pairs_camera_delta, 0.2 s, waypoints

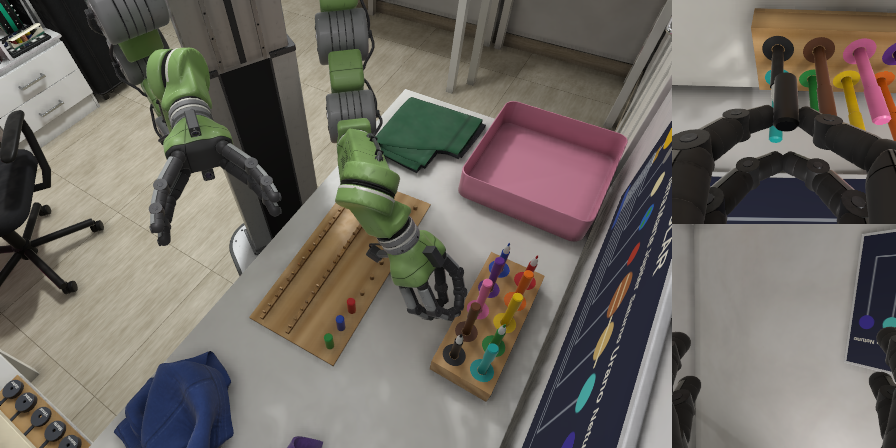R -153 -12 587, 34 85 -41, 93 -26 24, 126, tips 18 -74 147, 18 74 147, -18 74 147, -18 -74 147. L 181 133 737, 55 72 43, 55 -69 47, 11, tips 18 15 146, 18 -13 146, -18 -6 143, -18 5 144. Base. Camera 1634, -7 -60 -80

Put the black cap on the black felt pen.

R: position x=+0 y=-1 z=+0 ring ring_x=+0 ring_y=+0 ring_z=+0 | L: position x=+28 y=+17 z=-19 rotation rx=-0.7 ry=-2.0 rz=-2.5 grip=-11 thumb thumb_x=+0 thumb_y=-13 thumb_z=-6 index index_x=+0 index_y=+19 index_z=-9 middle middle_x=+0 middle_y=+11 middle_z=-5 ring ring_x=+0 ring_y=-11 ring_z=-5 | base forward=+0 left=+0 turn_left=+0.0
